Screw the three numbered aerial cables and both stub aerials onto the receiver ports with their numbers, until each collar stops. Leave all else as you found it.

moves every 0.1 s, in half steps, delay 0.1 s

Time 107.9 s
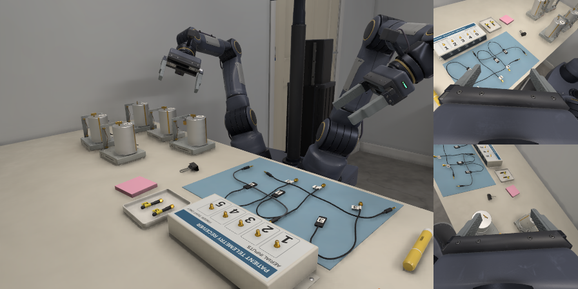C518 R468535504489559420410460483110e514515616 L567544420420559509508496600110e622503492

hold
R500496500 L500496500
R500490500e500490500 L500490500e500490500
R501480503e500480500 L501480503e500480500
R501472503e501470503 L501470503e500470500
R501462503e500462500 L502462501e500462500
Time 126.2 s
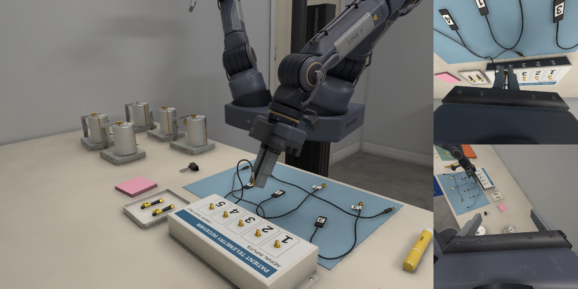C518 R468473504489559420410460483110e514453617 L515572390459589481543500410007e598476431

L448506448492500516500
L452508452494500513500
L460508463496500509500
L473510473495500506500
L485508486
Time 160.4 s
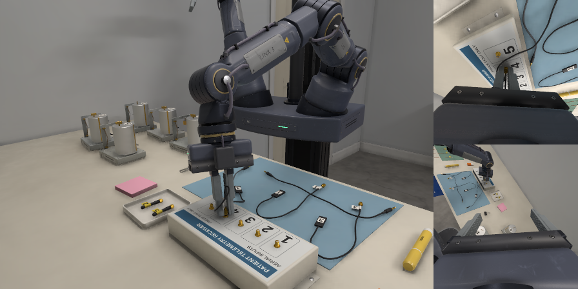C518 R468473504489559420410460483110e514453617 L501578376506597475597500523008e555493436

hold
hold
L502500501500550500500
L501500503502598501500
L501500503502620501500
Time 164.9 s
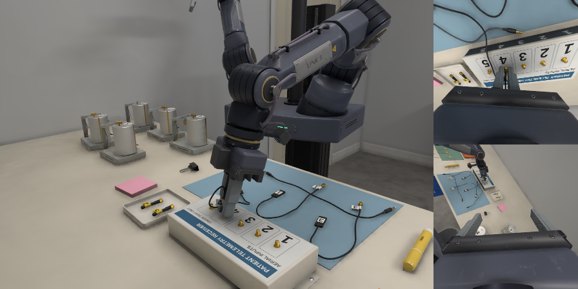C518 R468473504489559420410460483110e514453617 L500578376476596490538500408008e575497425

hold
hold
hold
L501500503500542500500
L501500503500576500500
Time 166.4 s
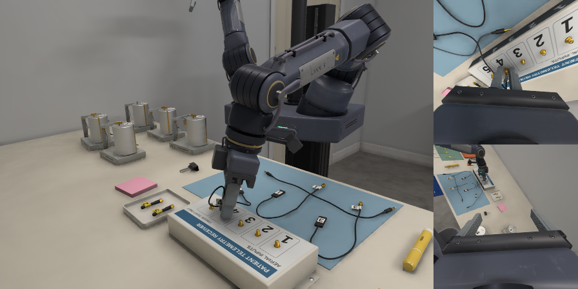C518 R468473504489559420410460483110e514453617 L500578376474597498508500400014e575502424

L502496501500390500500e483454521
L502496501500384500500
L503498499500382500500
L500498500499378502500
L502498501500380500500
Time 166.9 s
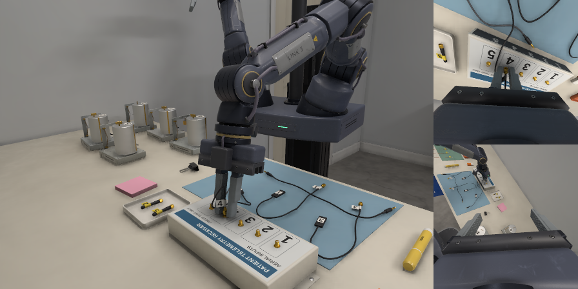C518 R468473504489559420410460483110e514453617 L500578376488597477589500455014e568491430

L502496501498382499493
L502498501498420499500
hold
L504498500500494500500
hold
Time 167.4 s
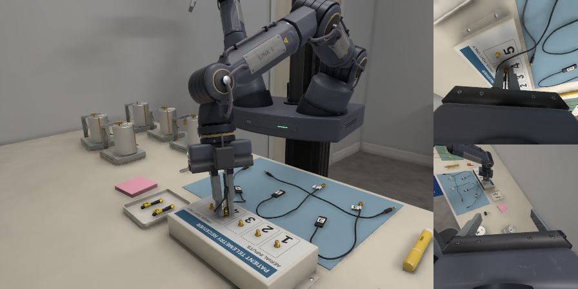C518 R468473504489559420410460483110e514453617 L500578376506597475597500523008e554493436

hold
L502498501499500502497
hold
hold
hold
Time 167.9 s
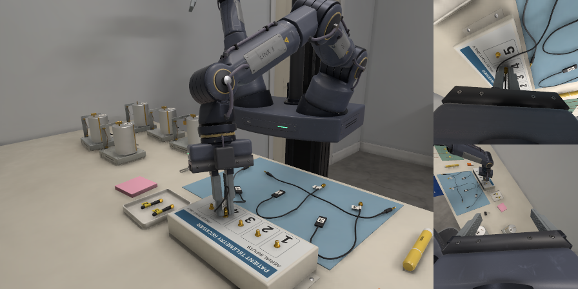C518 R468473504489559420410460483110e514453617 L500578376506597475597500523008e555493436

L502498501500538500500
L500498500500578500500e545484480
L500498500500596500500
L501498503500598500500
L501498503500594500500
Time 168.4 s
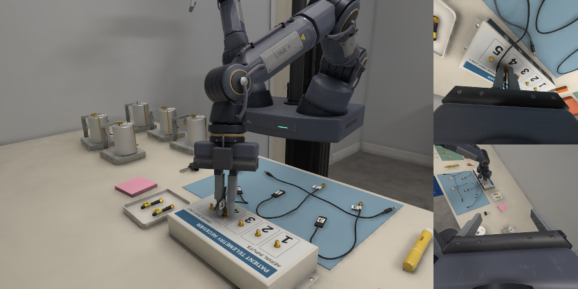C518 R468473504489559420410460483110e514453617 L500578375490596476592500462008e565490432

L502498505501596498505
L502498505501596498500
L502498505501590498500
L503498504500556500500
L501498503500520500500
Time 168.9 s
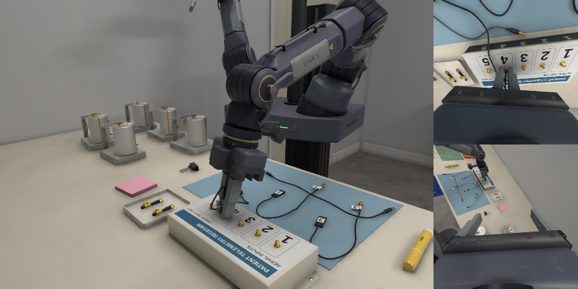C518 R468473504489559420410460483110e514453617 L500578376476597490541500409008e574495426

hold
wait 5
L501498503
hold
hold
L500498504500542500500
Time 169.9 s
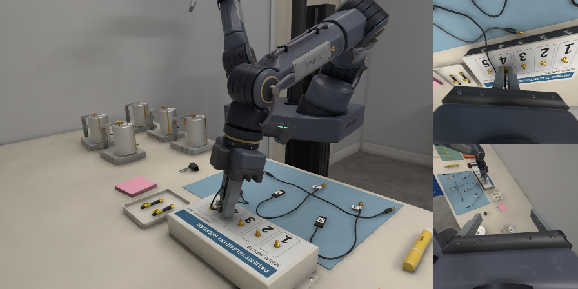C518 R468473504489559420410460483110e514453617 L500578376476597490538500408008e574496426

L500498504500576500500e507544486
L500498504501558503500
L500498504499524502500
hold
hold
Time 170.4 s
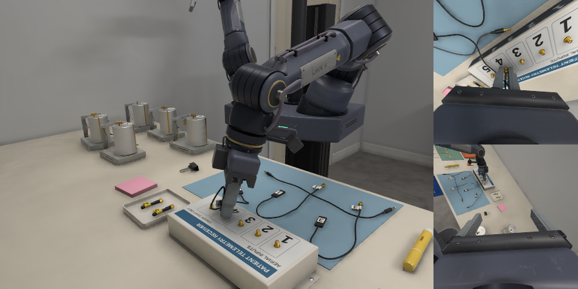C518 R468473504489559420410460483110e514453617 L500578376474596499503500400008e575502424

L501498503500500500500
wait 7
L501498503500500500512
hold
hold
L500498504
hold
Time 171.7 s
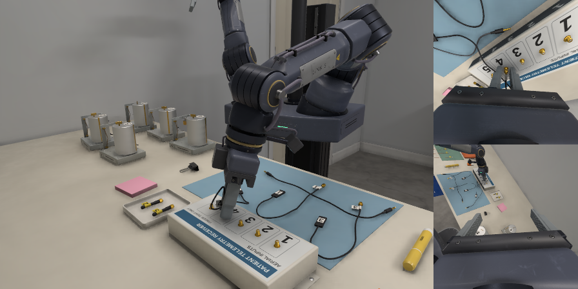C518 R468473504489559420410460483110e514453617 L500578376474597499502500400020e575502424

hold
hold
L502490501
L504480500
L506460501
L508442502
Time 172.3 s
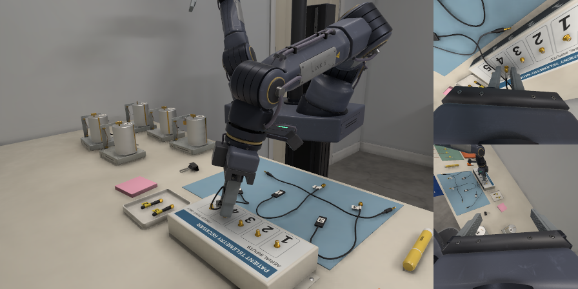C518 R468473504489559420410460483110e514453617 L500576376474597499502499400020e576501424

L512432503503496499500
L518430504504492497500
L530442508506480492500
L542460514510466485500
L552474517512452479500
